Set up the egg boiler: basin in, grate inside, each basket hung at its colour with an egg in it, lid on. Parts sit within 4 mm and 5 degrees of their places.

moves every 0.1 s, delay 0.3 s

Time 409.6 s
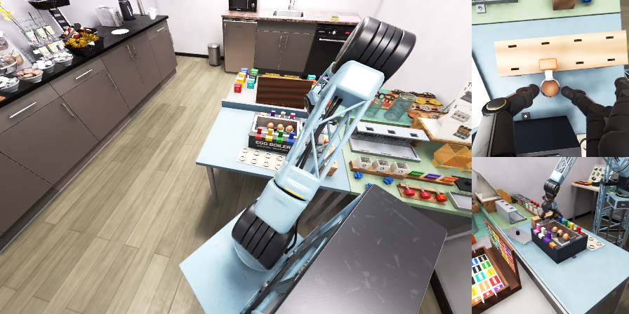C551 R616681428528595486458499409042t500466676i530622659m500531678r470622659e575538354

R510476493508531512500
R511487492509531511500
R511495491510531510500
R512498490511530509500
R513500489512530507500
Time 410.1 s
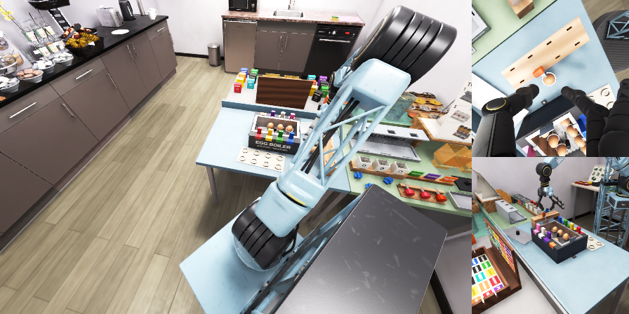C551 R619664425501600491417496444042t500466676i530624657m500531678r470625657e579533342

R512501489513530505500
R510502489513529504500e493486480
R508503491513526502500e486486488
R506505493510521501500e488489492
R504507495507515500500e494495495
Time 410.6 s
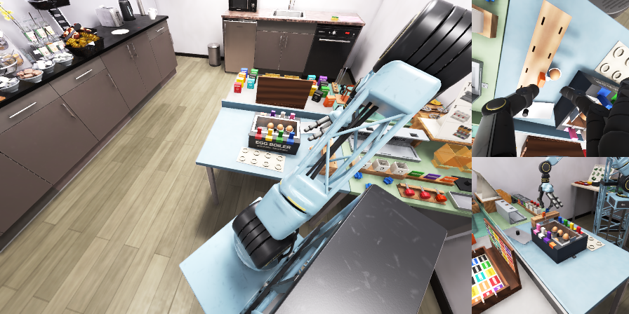C551 R626664420491598519400491501042t500466676i530624657m500531678r470625657e581528330

R502507497504508500500
R500504499502503500500
hold
hold
hold
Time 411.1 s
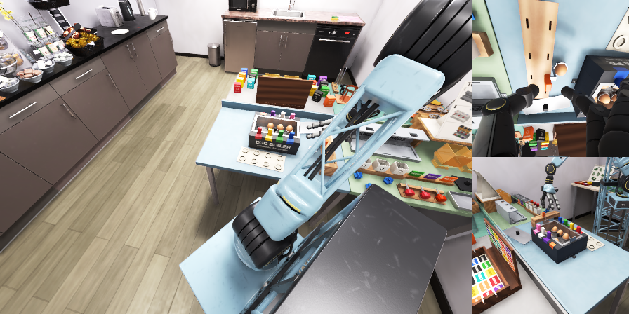C551 R627666419496596529402490520042t500466676i530624657m500531678r470625657e578526327

hold
R501501502495500501500t500503500m500497500
R502503505491500502500t500507500m500493500
R502504509489500502500t500510500m500490500
R502504508488500502500t500504500m500495500
R502503508487500502500t500505500m500495500
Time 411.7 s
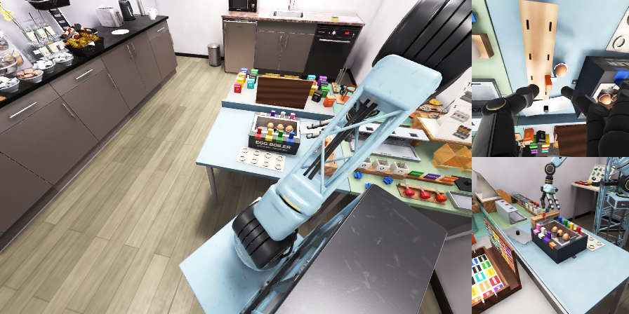C551 R628667420494597523403489520037t500468676i530624657m500529678r470625657e578527331

R502504508487500503500t500501500m500497499
R502504508487500503500t500504499i500497503m500493498r500496503
R502505507488501502500t500502500i500500499m500499500r500500499
R501508506490501502500i500499500m500498500r500501500
R500512505492500502500t500504499i500498502m500495499r500498502
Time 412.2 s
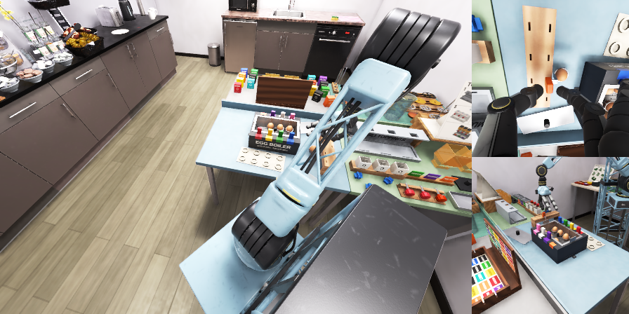C551 R629669423489599500403489522022t500475676i530624658m500520677r470624658e579536346

R501514503t500499500i500502499m500501500r500502499
R500514501t500500501m500503501
R500508499t500499501
hold
hold
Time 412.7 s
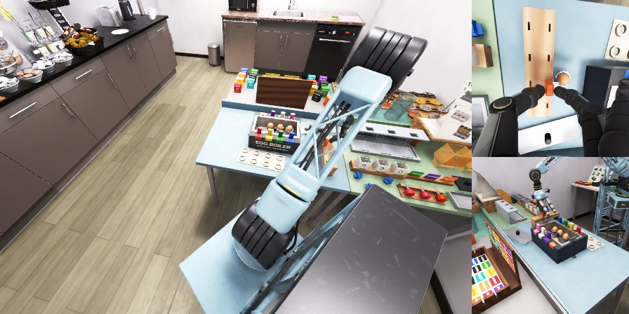C551 R629675425486598489403489524019t500477675i530624658m500519677r470625657e582544354

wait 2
Rt500502500m500498500
Rt500505500m500495500
Rt500505500
Rt500505500m500495500
Rt500505500m500495500
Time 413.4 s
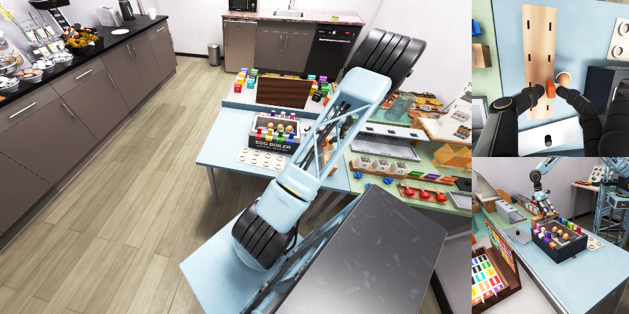C551 R629676425487599489403490524020t500477676i530624658m500520678r470625657e582544354

Rt500502499m500497499r500499501
Rt500502499i500498502m500495498r500496503
Ri500496504r500495505
Ri500495505r500495505
Ri500495504r500493506
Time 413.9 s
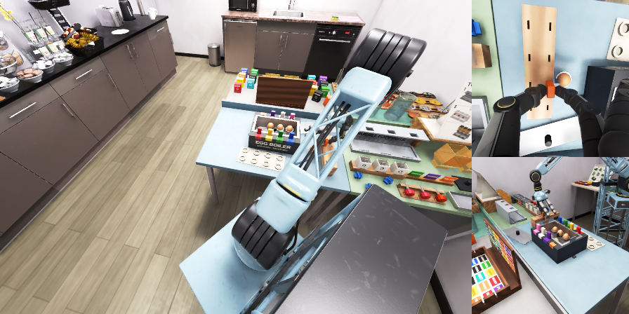C551 R629676425487599489403490524012t500481676i530624658m500517679r470624658e582544354

Rr500495504
Rt500504498m500494497r500498501
Rt500508497i500500499m500487495r500500499
R499499500t500513494i500499500m500480491r500499500
R499498500t500514494i500498501m500479490r500499501
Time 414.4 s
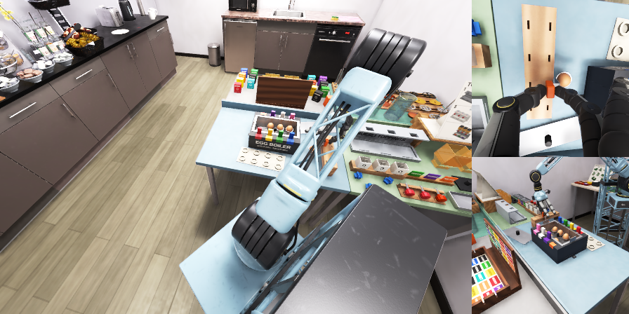C551 R629676425487599489403490524012t500481676i530614666m500516678r470614666e582544354

R500497500i500499501r500499501
R500495500i500501500m500479491
R500493500i500501499r500499500
R500491500r500499501
R500490500i500497502
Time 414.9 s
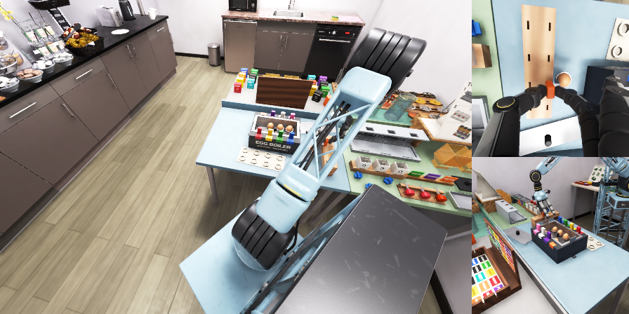C551 R629675425487599489403490524010t500482675i530608670m500515677r470610669e581543354

R500488500i500495503r500496502
R499486500r500497502
R499485500i500498501
R500486500i500498501r500497502
R500491500i500498501r500499501
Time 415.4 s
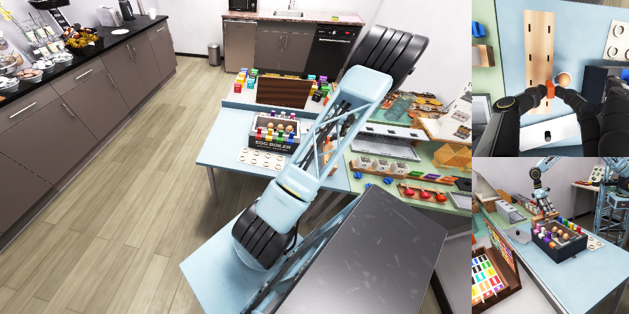C551 R629670425487599489403490524010t500482675i530605672m500515678r470606671e580541352

hold
hold
Ri500498501r500503498
hold
hold
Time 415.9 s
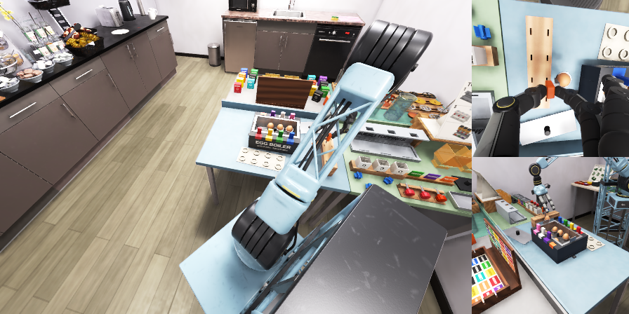C551 R629665425487599489403490524010t500482675i530602673m500515678r470605672e579540351

R496493502500498500500
R492486506500497500500i500498501r500499500
R486477510500495500500
R482471513500493500500r500498501
R477463516500491500500r500495503
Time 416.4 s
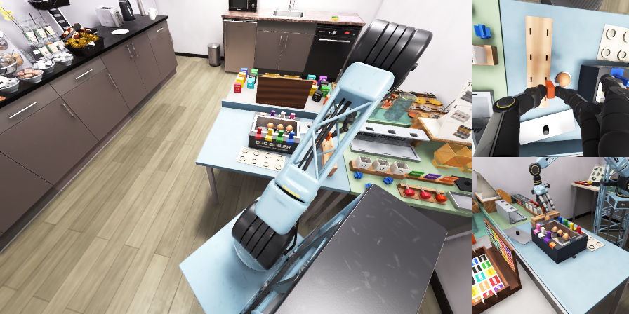C551 R627662427487599489403490522010t500482675i530600674m500515678r470607671e578539351

R471457520500488500500
R464457526500484500500
R457462531499480500500
R451474535499475500500
R448485537500471501500
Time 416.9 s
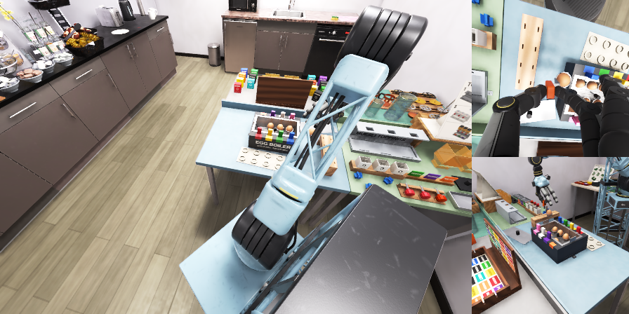C551 R614643437490599487401490501010t500482675i530599675m500515678r470602674e569533351

R446494539500470501500
R445498539500469500500
R444500539500468500500
R444500539501468500500
R445501539501469501500
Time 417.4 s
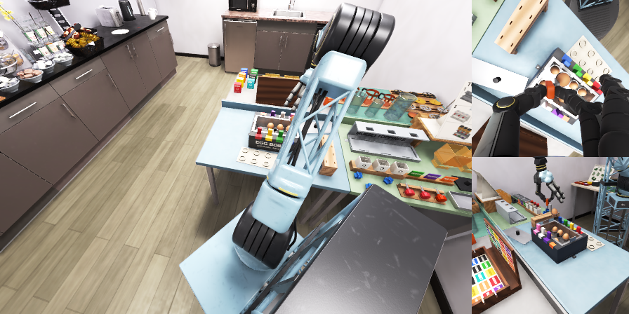C551 R583635458499598483417489445010t500482675i530599675m500515678r470602674e559535360

R445503539500469501500
R446509538500470500500
R449517535501473500500
R460530527501480500500e494524524
R474541519501488500500e504526520
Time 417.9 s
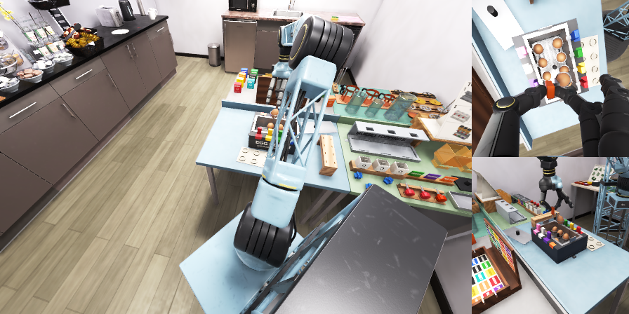C551 R554637479508598485461489409010t500482675i530599675m500515678r470602674e549545375

R489543510501495501500e507520514
R496537504
R500526501
R501519501
R501510500500500500500
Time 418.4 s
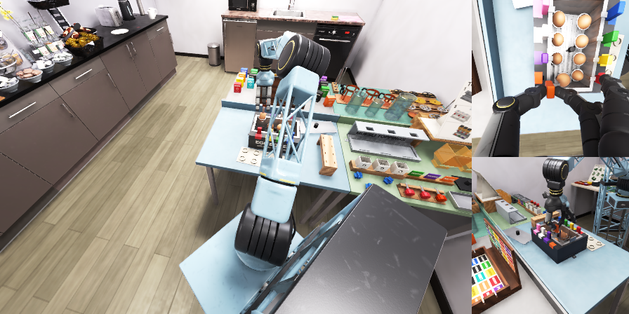C551 R544657487510599486476489404010t500482675i530599675m500515678r470602674e548557385

hold
hold
hold
hold
R501501502
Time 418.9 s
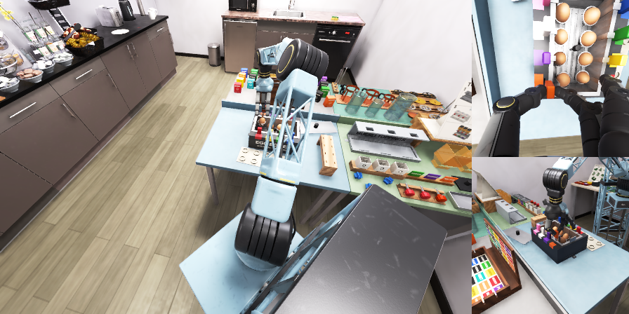C551 R544661487510599487476489404010t500482675i530599675m500515678r470602674e549559386

R502504504
R501506504
R501505502
R500503501
R500501500
hold
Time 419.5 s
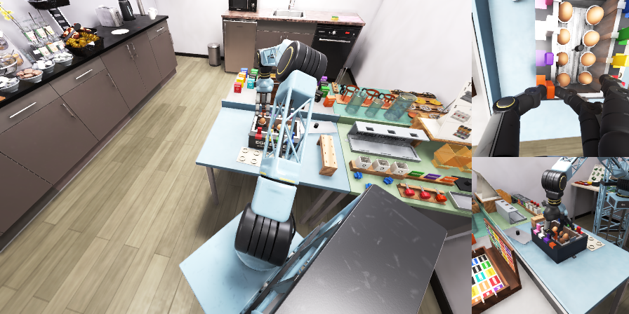C551 R545663488510599487476489404010t500482675i530599675m500515678r470602674e549561387

hold
hold
hold
R500501500
R500503500
R500504500
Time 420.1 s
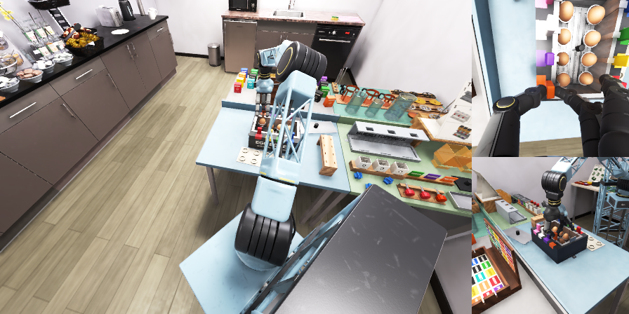C551 R545663488510599487476489404010t500482675i530599675m500515678r470602674e549561388

R500504500
R500504500
R500504500
R500504499
R500504499
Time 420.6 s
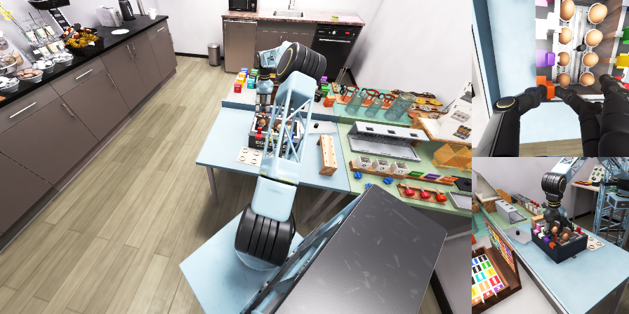C551 R545666488510599487476489404010t500482675i530599675m500515678r470602674e549562388

R500504500
R500504500
R499504500
R500503500
R500503500
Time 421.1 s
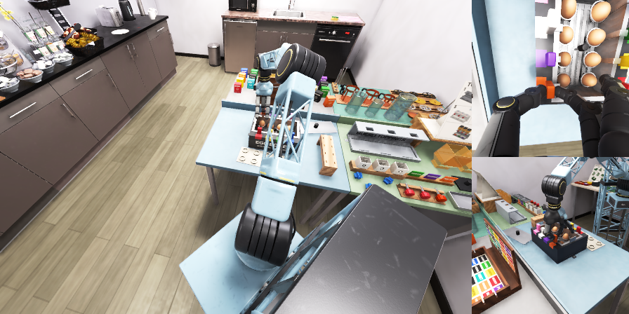C551 R545668488510599487476489404010t500482675i530599675m500515678r470602674e549563389

hold
R500501499
R500501500
R500501500
hold
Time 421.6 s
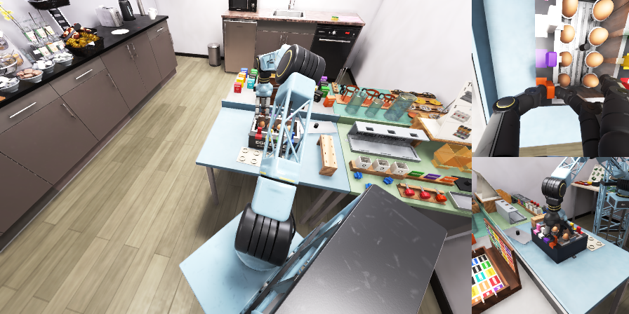C551 R545670488510599487476489404010t500482675i530599675m500515678r470602674e549563389

hold
Rt500510496i500499500m500484493
Rt500503499m500494498
Rt500499500i500501500m500501500
Ri500501500
Rt500499500
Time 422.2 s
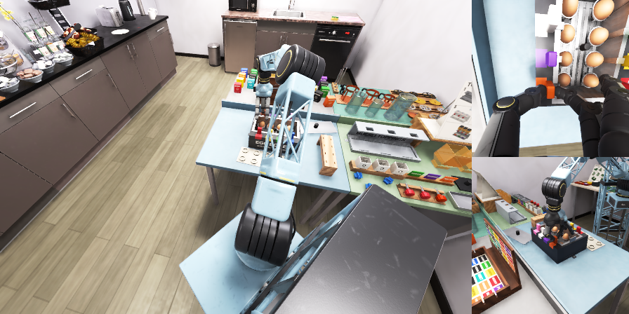C551 R545670488510599487476489404011t500482675i530598675m500516678r470602674e549563389

Rt500499500m500500499
Rt500497500m500502500
hold
Rm500501500
Rt500499500i500503498m500501500r500503498
Ri500513492r500513492
Ri500515491m500501500r500517488
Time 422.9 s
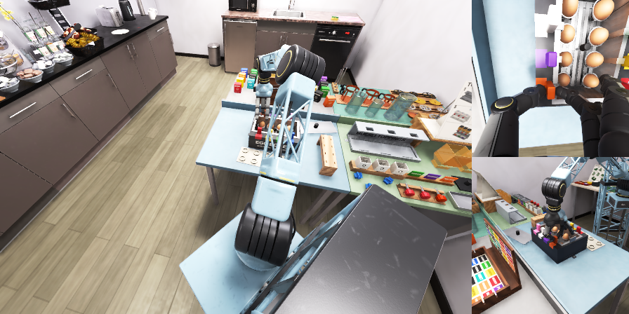C551 R545670488510599487476489404017t500478675i530599675m500519678r470602674e549563389

Ri500515490r500517488
R500498500t500498500i500512491m500502500r500510492
R500490500t500497500i500506495m500503500r500508493
R501480499501502500500i500505495r500505496
R506474494502510500500i500505496r500505496
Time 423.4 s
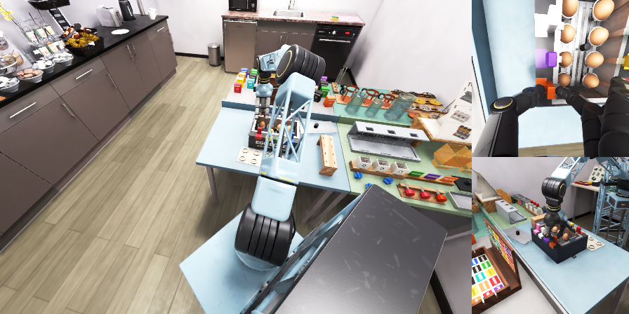C551 R545669488510599486476489404020t500477675i530616664m500521678r470619662e549563389

R512475489502519501500
R515485487503528502500
R516494488504533502500i500505496
R515498488504535501500i500504496
R515499487504535501500
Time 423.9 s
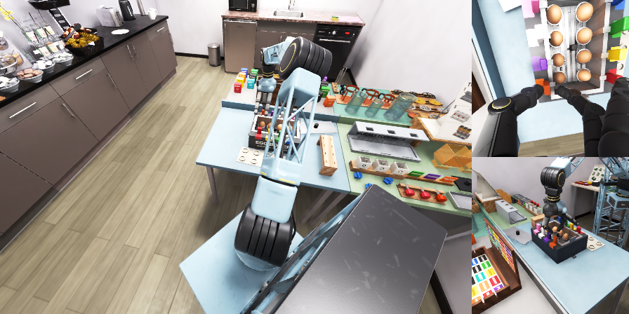C551 R549659485505599488452492413024t500475676i530621661m500523678r470624657e551555383

R515499487504535501500
R515500487504535500500
R513502488504533499500
R512503488504529498500
R511506490503522498500
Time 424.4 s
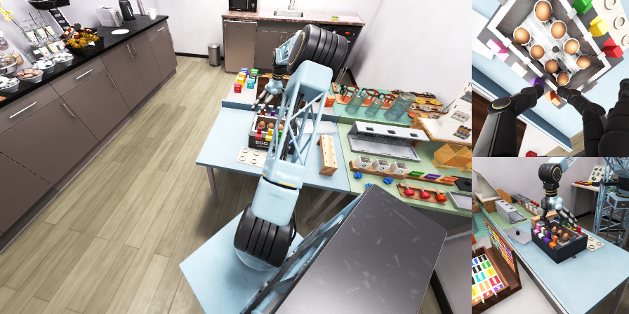C551 R557659478499600495408497461024t500475676i530624657m500523678r470625657e552546375

R508507493501514499500
R505505497500507500500
hold
hold
hold
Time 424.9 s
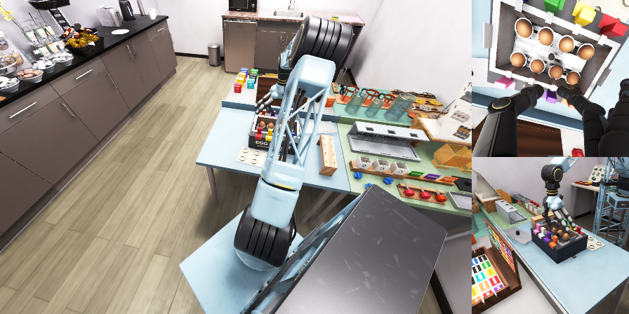C551 R562662474500600500400500497024t500475676i530625657m500523678r470625657e550541371

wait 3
R497498500501500500500t500496500m500504500
R494496500t500492500m500508500
R492495500501500500500t500489500m500511500
R492495500501500500500t500488500m500512500
R490496501502500500500t500488500m500512500
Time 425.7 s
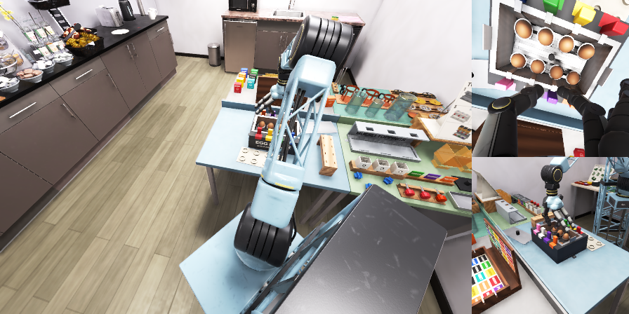C551 R561661474500600501400500496030t500472676i530625657m500526678r470625657e550541370

R486497501t500488500m500511500
R482498501502500500500t500487500m500511500
R480499502502500500500t500487500m500512500
R479499502502500500500t500487500m500512500
R479500502502500500500t500490500m500509500e495497498
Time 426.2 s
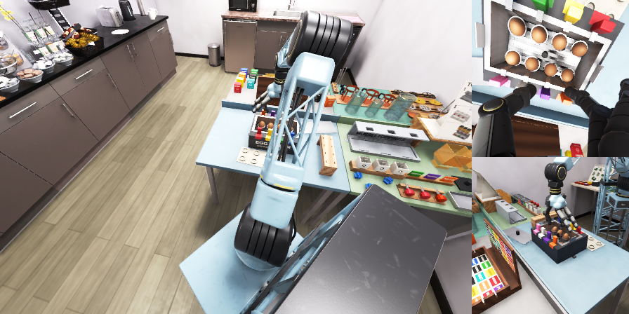C551 R555660474500600503400500497060t500458676i530625657m500541678r470625657e547538369

R478503502503500500500m500506500e499497497
R477506501503500500500e498498498
R476507502503500500500e498499499
R478508502503500500500e498499500
R484510501503500501500e502501501
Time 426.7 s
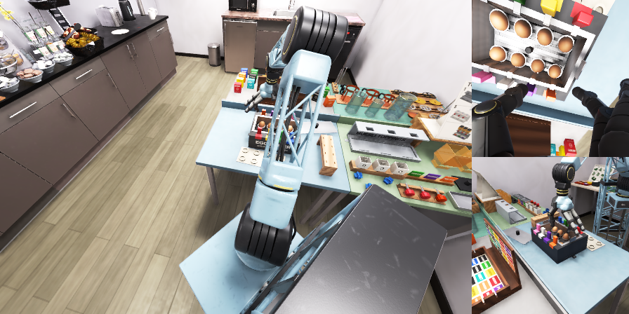C551 R544660476500600508400500497088t500443676i530625657m500555678r470625657e544537368

R491514500e503504503
R496517500502500500500
R498517500502499500500
R499515499
R500514500501500500500
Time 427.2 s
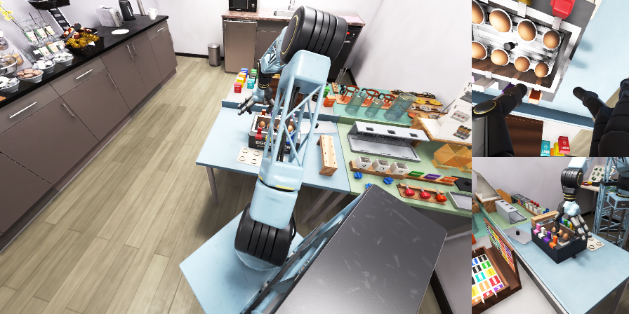C551 R535666476500599512400500497089t500443676i530625657m500555678r470625657e544538370

R499512500
R499509500
R500507500
R500507500
R500504500
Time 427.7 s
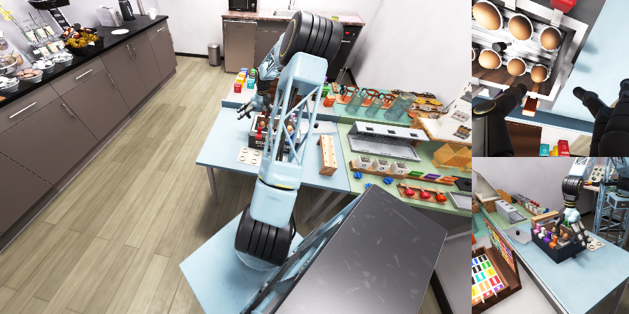C551 R535674476500599514400500496089t500443676i530625657m500555678r470625657e544540372

hold
hold
hold
hold
hold
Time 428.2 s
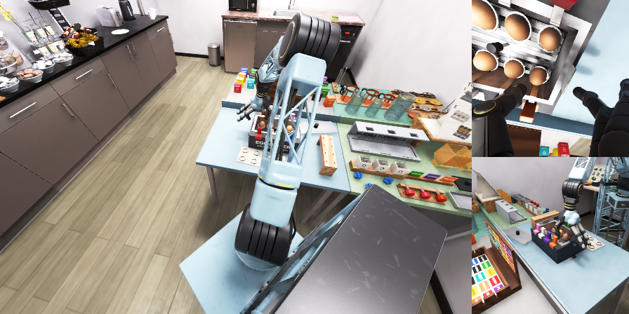C551 R535676476500599514400500496089t500443676i530625657m500555678r470625657e544541373

hold
R500506501
R500511502e508508505
R500513502e508508506
R501511501
R500509500
R500508500
R500505500
